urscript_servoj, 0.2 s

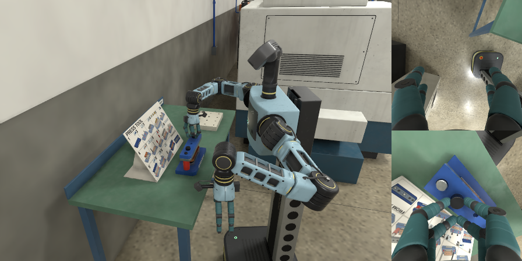R joints 76 60 -75 125 -96 90 123, 406 -183 1002, 9 7 -99, -52 85 2, 20, tips 18 -17 131, 19 19 130, -19 6 127, -19 -7 127. L joints 122 109 -99 119 -89 113 -79, 299 482 1080, 0 0 -100, 0 -100 0, 112, tips 19 66 131, 19 -66 131, -19 -66 131, -19 66 131. Torso joints 732. Base. Camera 379 1137 1738, 0 -88 -47, -100 1 -3
servoj([1.3339, 1.0478, -1.3108, 2.1869, -1.6841, 1.5795, 2.1430]) # right
rq_move(210) # right
set_thumb([0.018, -0.017, 0.131]) # right
set_index([0.019, 0.019, 0.130]) # right
set_middle([-0.019, 0.006, 0.127]) # right
set_ring([-0.019, -0.007, 0.127]) # right
servoj([2.1230, 1.9097, -1.7324, 2.0758, -1.5524, 1.9737, -1.3864]) # left
rq_move(0) # left
set_thumb([0.019, 0.066, 0.131]) # left
set_index([0.019, -0.066, 0.131]) # left
set_middle([-0.019, -0.066, 0.131]) # left
set_ring([-0.019, 0.066, 0.131]) # left
set_torso([0.732])
set_base([0.000, 0.000, 0.0000])

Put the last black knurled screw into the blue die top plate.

servoj([1.3626, 1.0528, -1.3381, 2.2023, -1.7203, 1.6081, 2.7916]) # right
rq_move(244) # right
set_thumb([0.018, -0.007, 0.128]) # right
set_index([0.019, 0.001, 0.123]) # right
set_middle([-0.019, 0.002, 0.125]) # right
set_ring([-0.019, -0.003, 0.125]) # right
servoj([2.1250, 1.9078, -1.7286, 2.0750, -1.5497, 1.9788, -1.3850]) # left
set_torso([0.730])
set_base([0.000, 0.000, -0.0003])
